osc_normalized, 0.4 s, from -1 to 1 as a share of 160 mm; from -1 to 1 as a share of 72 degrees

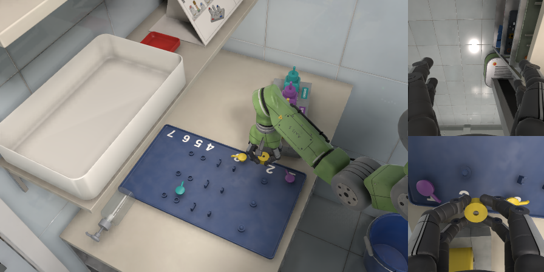R 444 -353 899, 0 0 -100, 98 20 0, 12, tips 19 -14 146, 18 14 146, -18 15 146, -18 -15 146. L 468 360 1043, 0 0 -100, 0 -100 0, 126, tips 18 74 147, 18 -74 147, -18 -74 147, -18 74 147. Base. Camera 189 321 1873, 37 -52 -77, -86 -51 -7

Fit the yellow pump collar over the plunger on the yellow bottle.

[-0.010, -0.083, 0.205, 0.002, 0.003, 0.224, 1.00, -0.005, 0.008, -0.002, 0.000, -0.018, -0.010, 0.000, -0.020, -0.008, 0.000, 0.021, -0.009, 0.000, 0.000, 0.000, 0.000, 0.000, 0.000, -1.00, 0.000, 0.000, 0.000, 0.000, 0.000, 0.000, 0.000, 0.000, 0.000, 0.000, 0.000, 0.000, 0.000, 0.000, 0.000]
